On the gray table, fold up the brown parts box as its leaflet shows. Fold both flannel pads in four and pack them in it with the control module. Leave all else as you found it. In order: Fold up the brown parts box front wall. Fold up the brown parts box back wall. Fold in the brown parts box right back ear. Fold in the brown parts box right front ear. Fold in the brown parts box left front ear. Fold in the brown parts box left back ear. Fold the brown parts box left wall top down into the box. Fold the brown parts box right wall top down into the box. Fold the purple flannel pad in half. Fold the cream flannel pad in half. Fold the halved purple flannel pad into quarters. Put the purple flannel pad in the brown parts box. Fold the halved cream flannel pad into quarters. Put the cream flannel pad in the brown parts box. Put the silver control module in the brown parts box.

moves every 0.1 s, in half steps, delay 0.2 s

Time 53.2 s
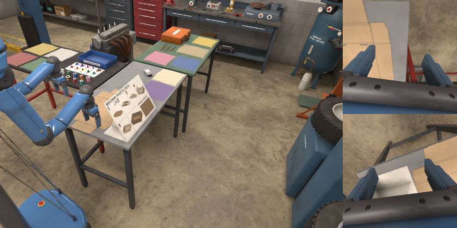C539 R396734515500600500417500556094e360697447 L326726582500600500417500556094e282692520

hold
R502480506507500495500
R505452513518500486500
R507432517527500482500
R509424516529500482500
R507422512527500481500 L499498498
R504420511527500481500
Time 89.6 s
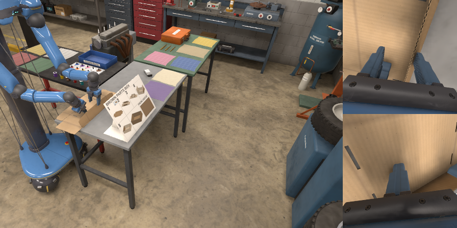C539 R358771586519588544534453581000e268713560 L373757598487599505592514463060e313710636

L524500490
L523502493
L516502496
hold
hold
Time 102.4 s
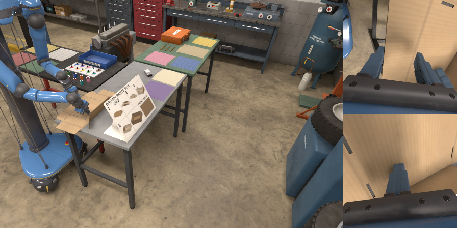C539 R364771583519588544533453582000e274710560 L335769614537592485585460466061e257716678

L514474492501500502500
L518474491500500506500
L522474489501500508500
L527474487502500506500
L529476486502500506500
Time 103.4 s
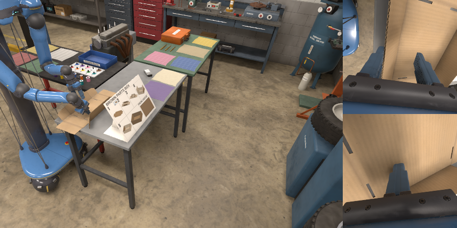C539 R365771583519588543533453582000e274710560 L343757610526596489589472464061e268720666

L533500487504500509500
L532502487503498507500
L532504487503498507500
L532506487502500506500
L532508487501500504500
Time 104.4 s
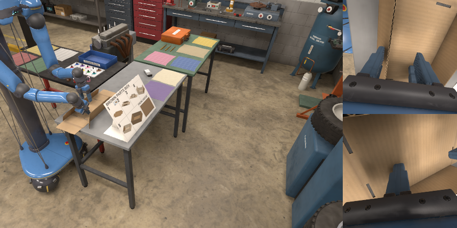C539 R365771583519588544533452582000e274710560 L357757604511599495592488462060e287720651

L515516494
L513514495
L512512497
hold
hold
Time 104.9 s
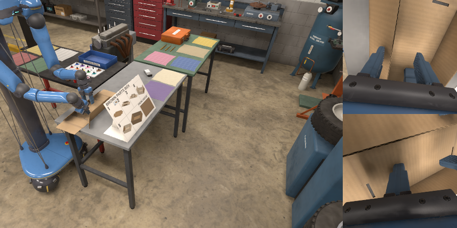C539 R365771583519588544533452582000e275710560 L360760603509599496592490463060e291719649

hold
L506506500
L507510497
L509512496
L510514494
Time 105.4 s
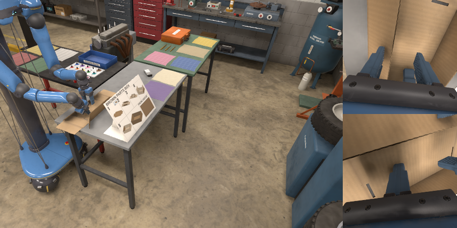C539 R365771583519588544533452582000e275710560 L361761603509599496592490463060e291719649

L510514494499502498500
R504502499500500500500 L502500499500500500500
hold
L504504499499500498500
hold
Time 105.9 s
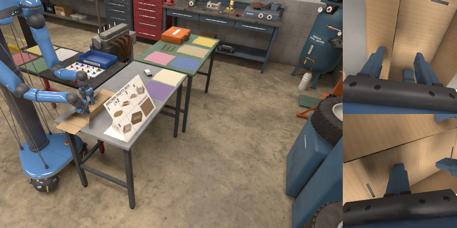C539 R365770583519588543533452582000e274710560 L362761603508600497592491462060e292719648

hold
hold
L501504497499500498500
hold
hold
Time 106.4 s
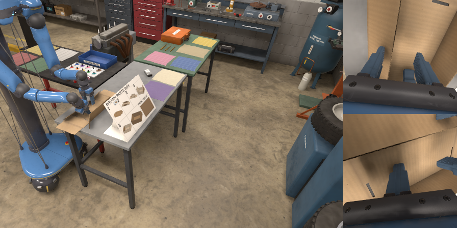C539 R365770583519588543533452582000e275710559 L362761602509600496592491462060e292719648

L502504499499500498500
hold
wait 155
R499510503
R498516501 L502506499
L502508499
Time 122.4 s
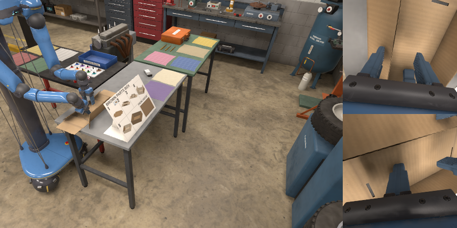C539 R365770583519588544533452582000e275710559 L362761602509599496592490462060e292719648

L504512499
L506514498
L506514498
L506516498
L506518498
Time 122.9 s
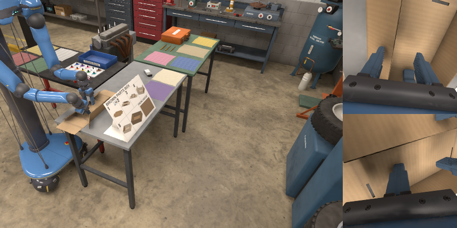C539 R365771583520588544532452582000e275710559 L362762602509599496592490462060e292719648

L504520499
L504522499
hold
L504518499
hold
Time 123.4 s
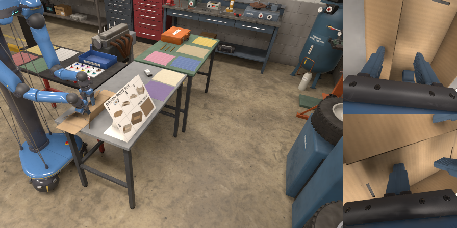C539 R365771583520588544532452582000e275710559 L362763602509600496592490462060e293719648

hold
hold
hold
hold
hold
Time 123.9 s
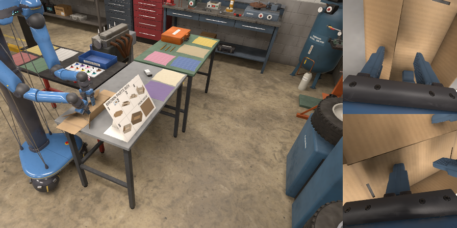C539 R365771583520588544532452582000e275710559 L363763602509600496592490462060e293719648

hold
hold
hold
hold
L502502499499500498500
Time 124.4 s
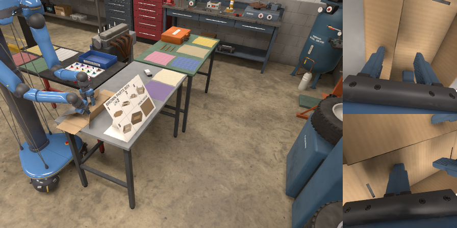C539 R365771583520588544532452582000e275710559 L363763602509600496592490462060e293719648

L500490500499502496500
L492482501
L485480506
L478484509
L472486511
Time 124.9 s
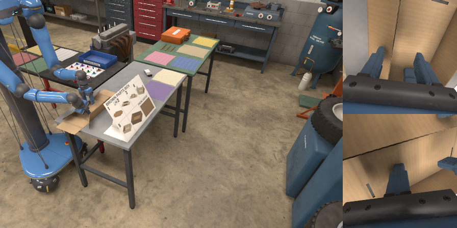C539 R365771583520588544532452582000e274710559 L361761602510599496592489461060e291719649

L470490512
L468494513
L468500513
L472500516
L478484530499500498500
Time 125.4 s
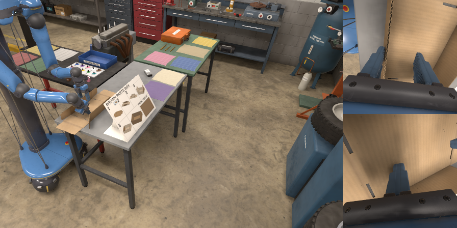C539 R365771583520588544532452582000e275710559 L352757606511599495591488461060e285720653

L484466547499500496490
L489470554
L491482553499500498480
L490488551499500496500
L493490552499500496471
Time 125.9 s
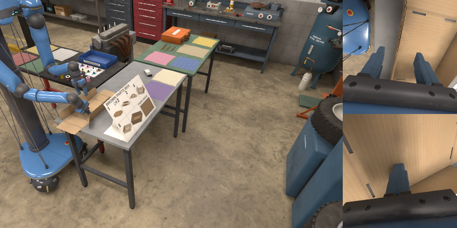C539 R365771583520588544532452582000e275710559 L347751617513599494591486462060e276721659

L500496560
L509502565502500499487
L512506568
L513506570500498500491
L512504568
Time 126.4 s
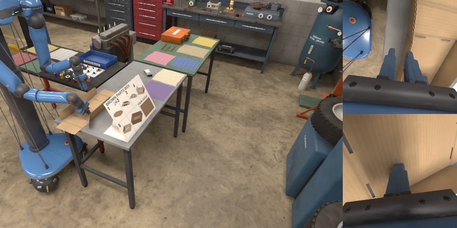C539 R365771583520588544532452582000e275710559 L346749634515599493591483462022e268720662

L512502562502500499500
L509502537
L505502513
hold
hold
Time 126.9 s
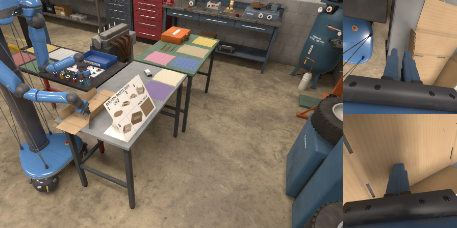C539 R365771583520588544532452582000e275710559 L349750648516598493591483462012e265720660

L504524499501500504500
L506548500503500507503
L506556500504502509500
L507550501504502509534
L516532509503500507500
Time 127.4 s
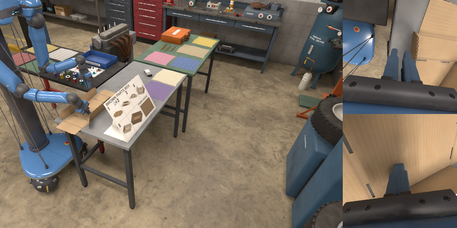C539 R365771583520588544532452582000e275710559 L349757648512599495591487462012e266720660

L526512517501500504533
L529502514501500504500
L528500506501500504515
L526500496501500504500
L522500485501500504506
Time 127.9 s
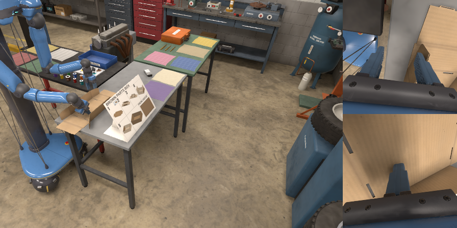C539 R365771583520588544532452582000e275710559 L354762651507600497592493461068e272721659

L516500474
L513500467501500502500
L510500461501500504500
L508498460501500504500
L503500458501500504500
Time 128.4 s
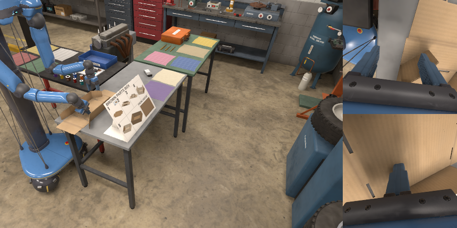C539 R365771583520588544532452582000e274710559 L358762646504600498592495461078e279721658

L500500457501500504500
L497500460
L494500464498500501503
L489502468498500501503
L487502473500500500480
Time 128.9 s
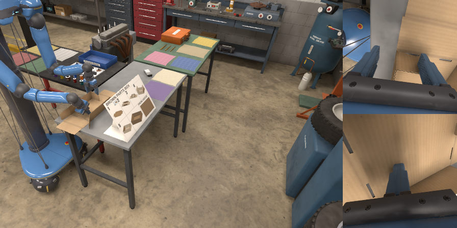C539 R365771583520588544532452582000e275710559 L358762634501600500592499461078e283721657

L493502473
L500500472500502500463
L500500478
L498502484499500503460
R498514501 L497502486499500503465
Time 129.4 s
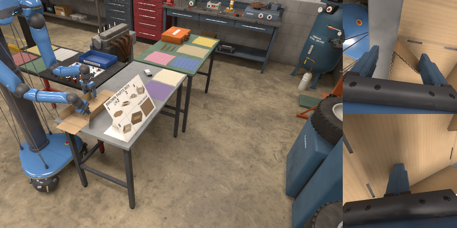C539 R365771583520588544532452582000e275710559 L356762627502600500592498461076e283721656

L497500488500500500475
L499500492
L500500496
hold
hold
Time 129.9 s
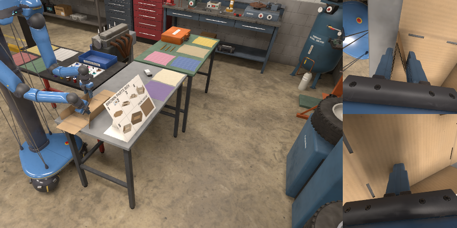C539 R365771583520588544532452582000e275710559 L355762624501600500592499461030e283721656

L502502499
hold
L500502500
hold
hold
L502502499
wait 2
L506498509500500500525
L510494520500500500540
L512490530499500496540
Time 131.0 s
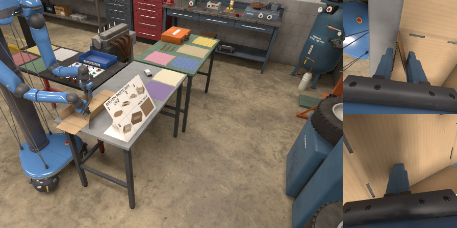C539 R365771583520588544532452582000e275710559 L354762624501600500592499461030e283721656

L513486533498500494540
L515482537497500493540
L519476536496500491500
L519466531496500491500
L523460525496500491489
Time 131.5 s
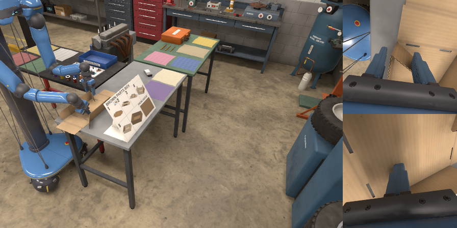C539 R365771583520588544532452582000e275710559 L357758632505600498592494461058e281721657

L546472501497500493500
L571488478499500498489
L584498466
L585498464503500501489
L585498466
